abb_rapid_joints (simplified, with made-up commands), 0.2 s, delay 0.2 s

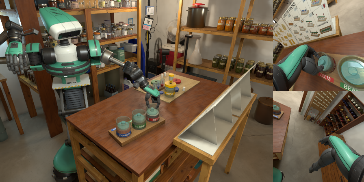R joints 99 64 -47 127 -93 109 -122, 375 -211 359, 0 0 -100, 100 0 0, 96, tips 15 -12 123, 21 106 124, 4 106 125, -13 107 122, -28 104 102. L joints 60 51 -39 80 28 -95 69, 589 462 115, 1 0 -100, -48 -87 0, 16, tips 15 -25 124, 15 -70 126, 6 -43 73, -10 -40 66, -22 -40 59. Torso joints 285. Base. Camera 1440 76 686, -85 28 -45, 31 95 0
T_ROB_R: MoveAbsJ [99.3,63.7,-47.1,127.4,-93.3,108.8,-122.1], v10, fine, tool0;
T_ROB_R: g_MoveTo 96.0;
T_ROB_R: Set_thumb [15.0,-12.0,123.1];
T_ROB_R: Set_index [21.1,105.7,124.2];
T_ROB_R: Set_middle [4.0,106.3,125.3];
T_ROB_R: Set_ring [-12.5,106.7,121.6];
T_ROB_R: Set_little [-28.1,104.4,102.2];
T_ROB_L: MoveAbsJ [59.6,51.0,-39.0,79.6,28.2,-94.7,69.4], v10, fine, tool0;
T_ROB_L: g_MoveTo 16.4;
T_ROB_L: Set_thumb [15.2,-25.0,124.0];
T_ROB_L: Set_index [14.9,-69.7,125.7];
T_ROB_L: Set_middle [6.4,-43.2,72.7];
T_ROB_L: Set_ring [-9.6,-40.0,65.8];
T_ROB_L: Set_little [-21.8,-39.7,58.8];
Set_torso [284.6];
Set_base [0.0,0.0,0.0];

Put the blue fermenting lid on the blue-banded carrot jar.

T_ROB_R: MoveAbsJ [99.4,63.5,-47.1,127.5,-93.3,109.0,-122.0], v10, fine, tool0;
T_ROB_L: MoveAbsJ [58.4,58.7,-34.2,85.9,33.8,-96.4,64.0], v300, fine, tool0;
T_ROB_L: g_MoveTo 41.8;
T_ROB_L: Set_thumb [14.8,-5.8,124.2];
T_ROB_L: Set_index [14.9,-88.0,125.3];
T_ROB_L: Set_middle [6.4,-43.3,73.6];
T_ROB_L: Set_ring [-9.6,-39.9,65.7];
T_ROB_L: Set_little [-20.8,-38.7,59.9];
